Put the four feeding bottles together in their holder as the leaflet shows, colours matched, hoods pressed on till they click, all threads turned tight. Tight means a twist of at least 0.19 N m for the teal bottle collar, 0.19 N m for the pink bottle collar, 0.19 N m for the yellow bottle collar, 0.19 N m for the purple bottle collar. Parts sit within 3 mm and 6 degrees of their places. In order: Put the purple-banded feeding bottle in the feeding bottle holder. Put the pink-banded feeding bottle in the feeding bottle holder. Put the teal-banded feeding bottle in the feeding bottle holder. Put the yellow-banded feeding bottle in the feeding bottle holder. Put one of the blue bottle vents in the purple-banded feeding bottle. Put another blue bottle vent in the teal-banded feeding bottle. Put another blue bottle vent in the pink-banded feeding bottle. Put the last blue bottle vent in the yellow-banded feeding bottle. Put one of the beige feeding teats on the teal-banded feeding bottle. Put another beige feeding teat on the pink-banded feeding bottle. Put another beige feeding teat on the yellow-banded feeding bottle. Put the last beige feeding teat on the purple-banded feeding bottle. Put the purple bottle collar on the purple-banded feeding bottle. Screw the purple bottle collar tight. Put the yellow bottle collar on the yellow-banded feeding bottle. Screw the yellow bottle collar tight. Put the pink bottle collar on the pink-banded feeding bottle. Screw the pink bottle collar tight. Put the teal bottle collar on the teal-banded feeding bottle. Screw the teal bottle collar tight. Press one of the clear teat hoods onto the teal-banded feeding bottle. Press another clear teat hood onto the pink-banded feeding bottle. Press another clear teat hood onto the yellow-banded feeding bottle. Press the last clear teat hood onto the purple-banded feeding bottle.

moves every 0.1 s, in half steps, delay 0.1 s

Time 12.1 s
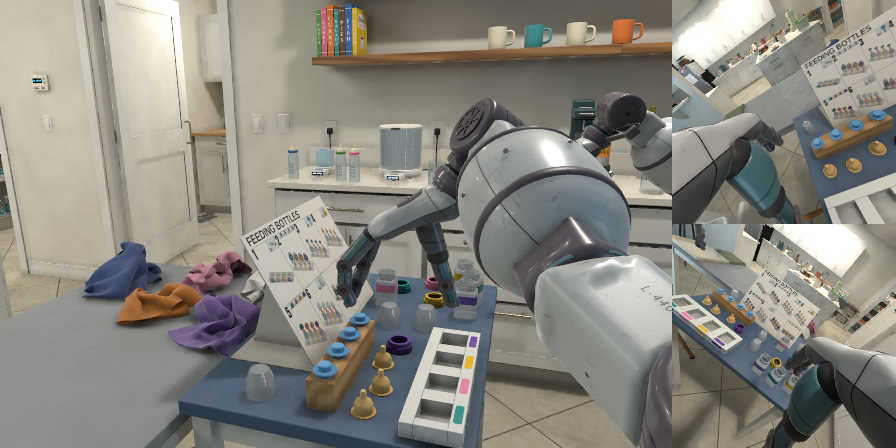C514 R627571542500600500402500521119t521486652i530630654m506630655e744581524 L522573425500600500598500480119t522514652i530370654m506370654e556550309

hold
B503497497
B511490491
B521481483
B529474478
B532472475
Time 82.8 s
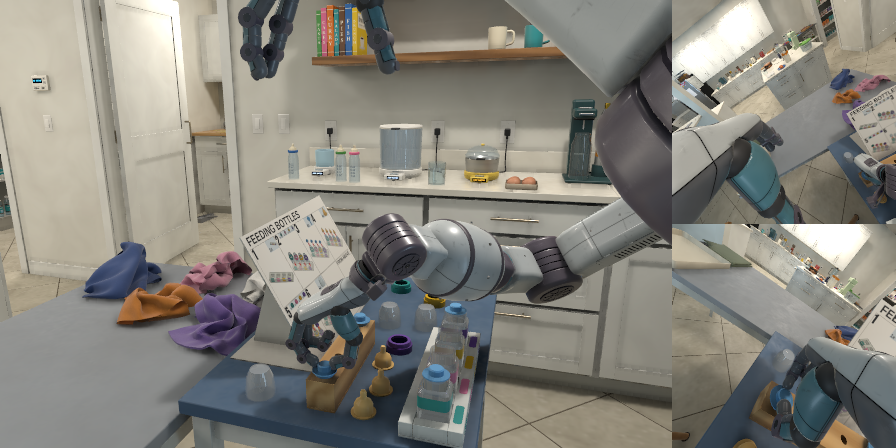C514 R492617452499600500406499533008t524536633i527575636m509554593e609595509 L497493401500600500596500471119t522514652i530370654m506370654e546503302

Rt500502498i500497498m500500496
Rt500502499
Rt500504499i500497499m500500496
R500500500i501496499m500500496
R500498500t500504499i501495499m500500496
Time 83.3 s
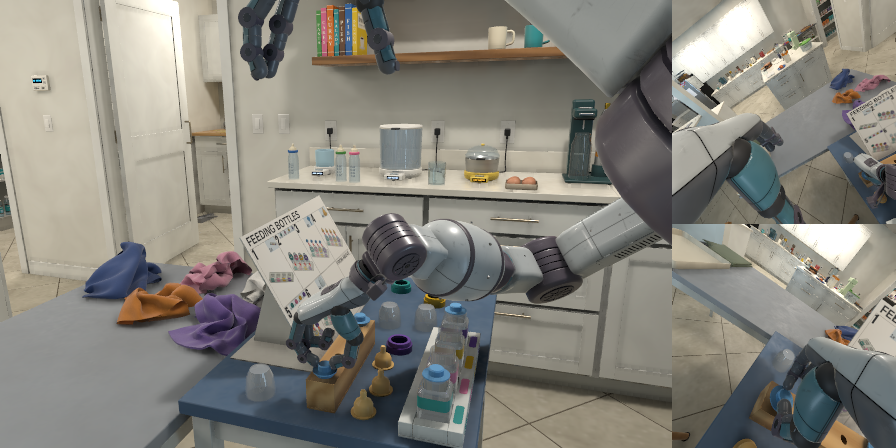C514 R492617452499600500406499533008t524536633i527574635m509554587e609595509 L497493401500600500596500471119t522514652i530370654m506370654e546503302

Ri501495498m500500496
R500496500m500500496
R500482500
R500456500m500500496
R500436500e477472506
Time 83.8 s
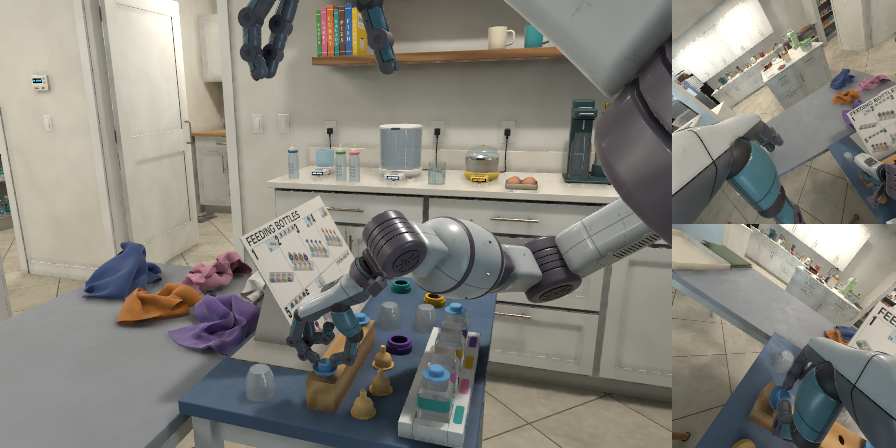C514 R492613452499600500406499533007t524536633i527574636m509554581e608594509 L496493401500600500596500471119t522514652i530370654m506370654e546503302

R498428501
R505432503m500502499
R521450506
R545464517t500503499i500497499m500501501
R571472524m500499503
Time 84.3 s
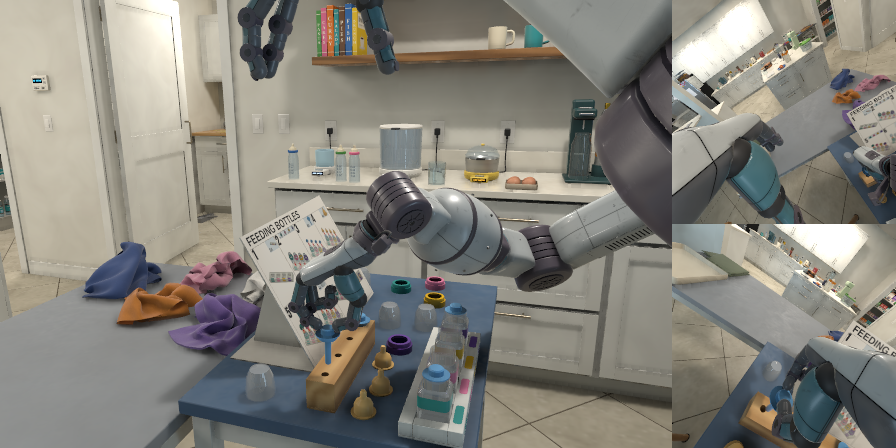C514 R497598454499600500406499533008t524536634i527574636m509556579e606590512 L496493401500600500596500471119t522514652i530370654m506370654e546503301

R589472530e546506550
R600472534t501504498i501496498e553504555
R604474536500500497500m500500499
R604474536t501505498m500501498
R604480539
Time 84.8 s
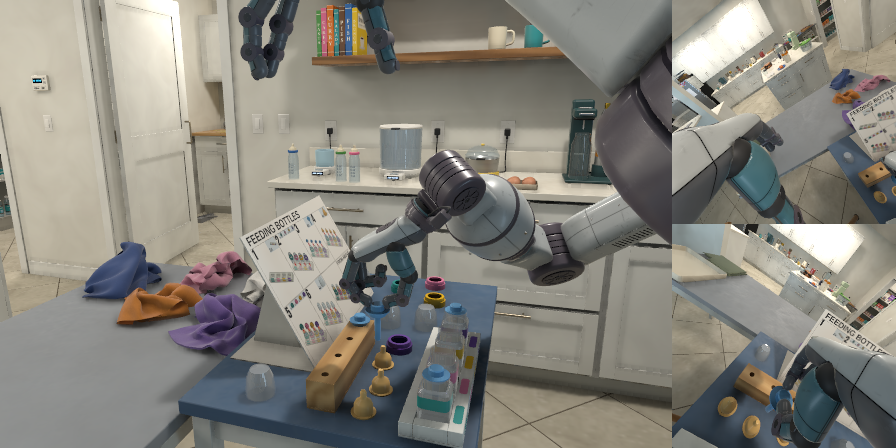C514 R524591463498600500406498533008t525536633i527574636m509555580e621592525 L497493401500600500596500471119t522514652i530370654m506370654e546504302

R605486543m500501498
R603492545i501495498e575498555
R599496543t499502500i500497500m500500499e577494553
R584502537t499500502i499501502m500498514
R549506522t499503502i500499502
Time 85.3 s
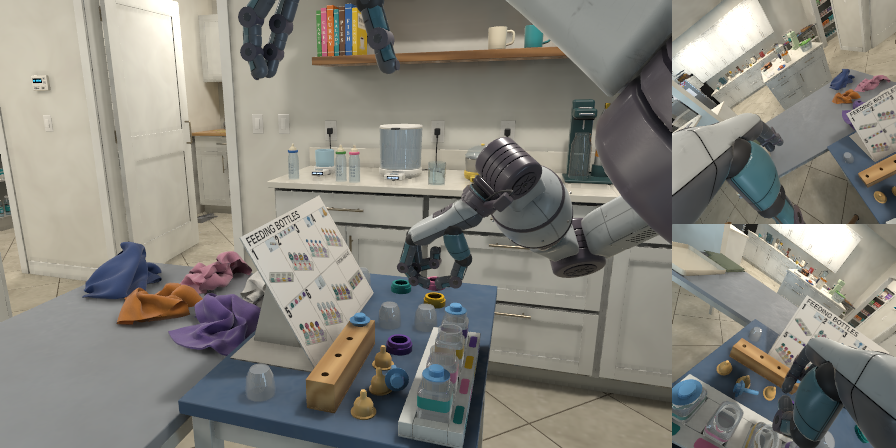C514 R546589473498600500406498533000t524541632i527569634m509555582e640592539 L497493401500600500596500471119t522514652i530370654m506370654e546504301

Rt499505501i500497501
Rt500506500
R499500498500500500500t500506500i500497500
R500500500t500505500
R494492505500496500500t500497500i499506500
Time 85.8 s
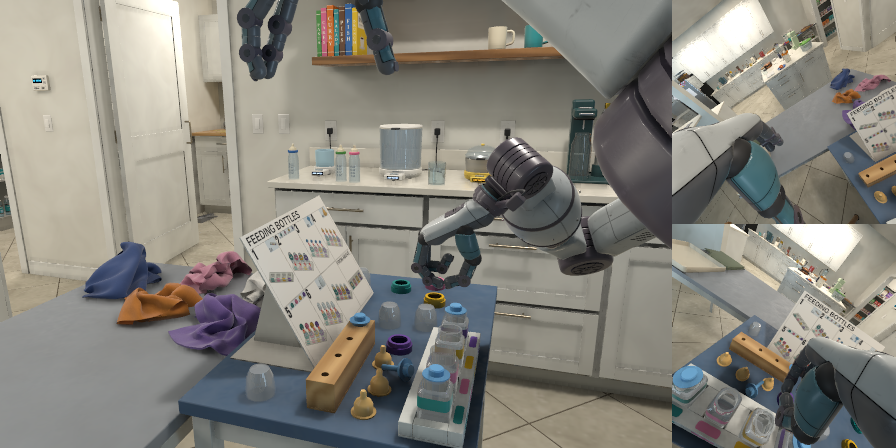C514 R548590473499600500406499533000t524548634i528566636m509554593e642592540 L496493401500600500596500471119t522514652i530370654m506370654e546503301

R479480509500488500500t500492500i499510500
R462478513500474500500t500489500i498512500
R452492514500460500500t500493500i499508500
R450510512500452500500
R455526508498448501500
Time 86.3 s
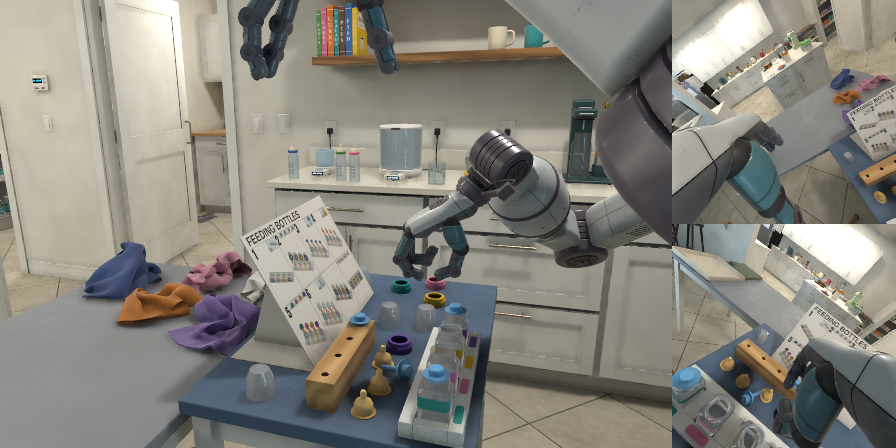C514 R538588476499600500400499504008t524538634i526579636m509554593e641587543 L496493401500600500596500471119t522514652i530370654m506370654e546503302

R460538502498446501500
R464544493498446501500
R464542488498446501500
R460538483497446500500
R463538483497446500500
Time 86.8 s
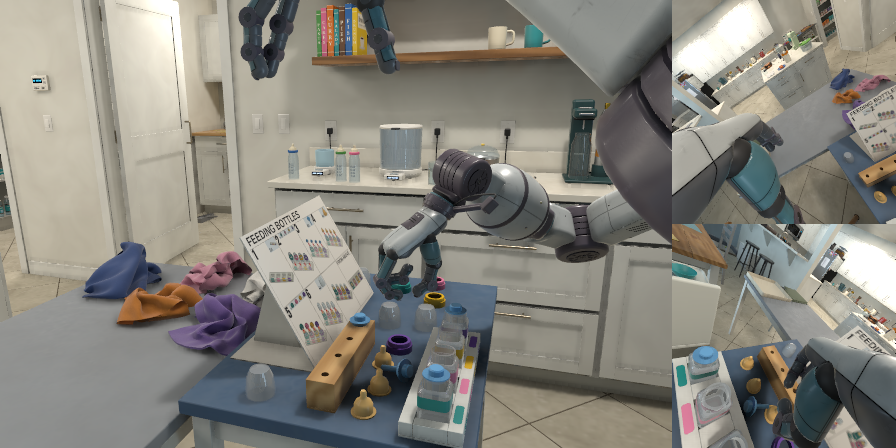C514 R529597474500600500408500462008t524538634i526579636m509554593e641586544 L497493401500600500596500471119t522514652i530370654m506370654e546503302

R471546487498448501500
R482554491498448501500
R491556495500448500500
R494556499500450500500
R497564500500454500500
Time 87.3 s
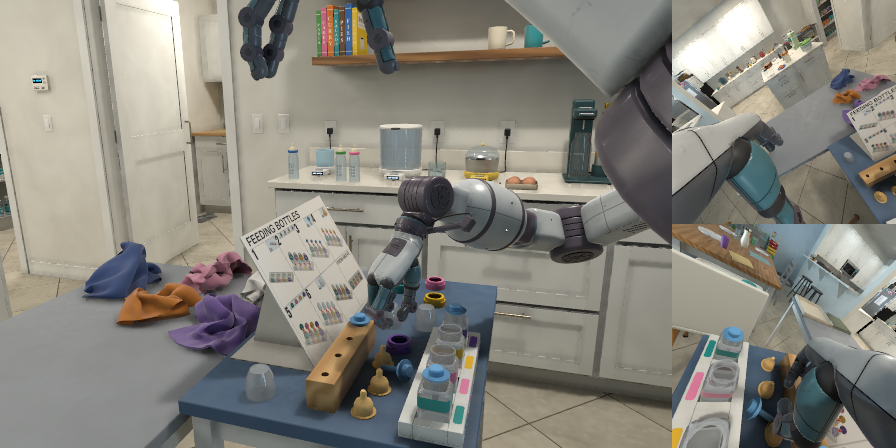C514 R525610472499600500434500425008t524538634i526579636m509554593e637586542 L497493401500600500596500471119t522514652i530370654m506370654e546503302

R499566498499464498500
R499560498499480498500
R500544500
hold
hold
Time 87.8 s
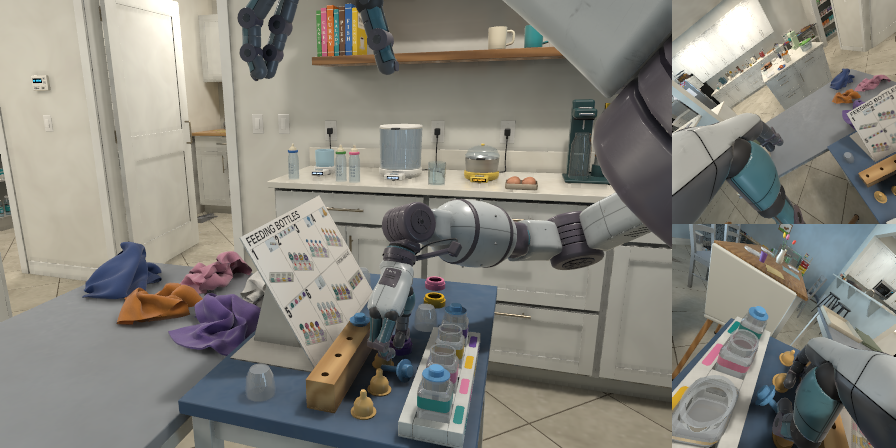C514 R524622472500600499448500415008t524538634i526579636m509554593e637589539 L496493401500600500596500471119t522514652i530370654m506370654e546503302

hold
hold
R500502500
R500506500500502500500
R500510500501504502500
R500512500501504502500
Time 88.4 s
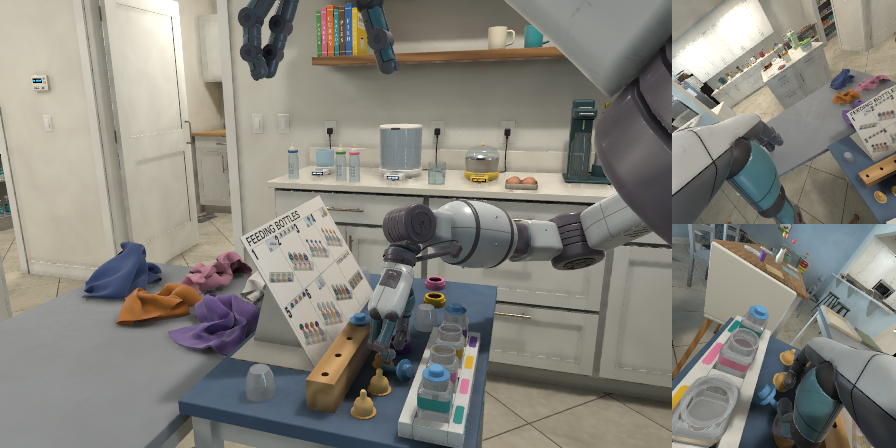C514 R524623472500600500447500415008t524538634i526579636m509554593e637589539 L496493401500600500596500471119t522514652i530370654m506370654e546503302

R498512501500506500500
R498512501
R498512501
R500512500
R500512500
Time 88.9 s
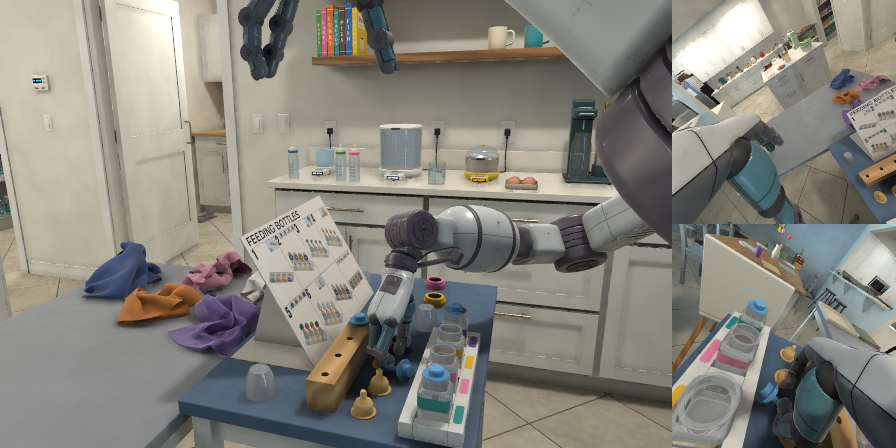C514 R524626472500600500444500417008t524538634i526579636m509554593e638591539 L497493401500600500596500471119t522514652i530370654m506370654e546503302

R500512500
R500512500
R500512500
R500512500
R500514500
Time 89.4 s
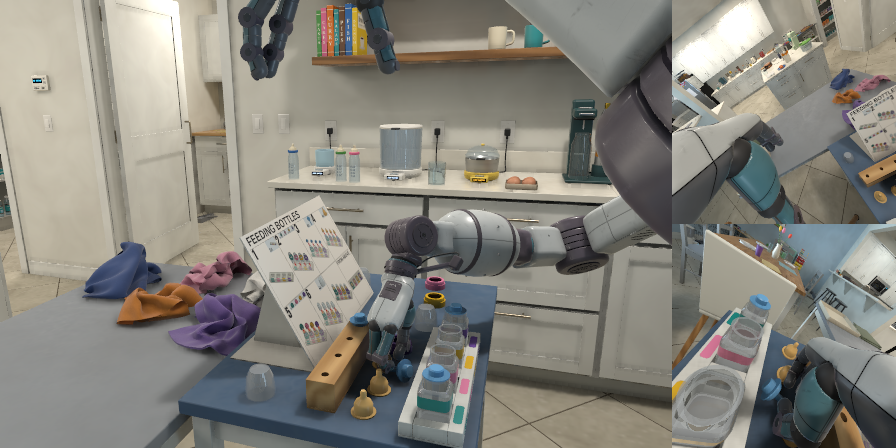C514 R524629472500600500444500417008t524538634i526579636m509554593e639592538 L497493401500600500596500471119t522514652i530370654m506370654e546503302

R500514500501502502500
R500512500
R500512500
R500512500
R500512500
